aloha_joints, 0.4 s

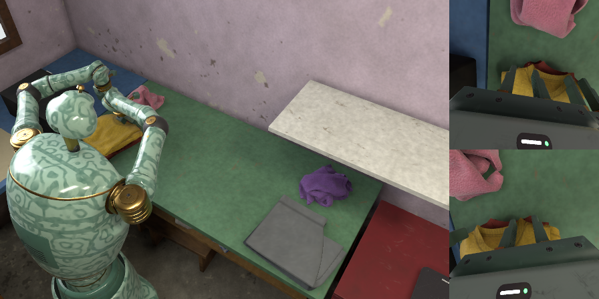R joints 114 -19 -101 64 -130 93 61, 558 170 67, 42 1 -91, -3 -100 -3, 32. L joints 103 56 -80 99 -129 112 4, 569 306 90, 11 -4 -99, -3 -100 4, 32. Torso joints 185. Base. Camera -370 -891 1296, 59 37 -72, 53 -85 0
[1.804, 0.984, -1.397, 1.728, -2.254, 1.950, 0.072, 0.29, 1.990, -0.339, -1.769, 1.121, -2.266, 1.619, 1.066, 0.29, 0.185, 0.000, 0.000, 0.000]

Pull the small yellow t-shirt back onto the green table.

[1.804, 0.984, -1.397, 1.728, -2.254, 1.950, 0.071, 0.29, 1.971, -0.350, -1.780, 1.099, -2.265, 1.612, 1.059, 0.29, 0.185, 0.000, 0.000, 0.000]
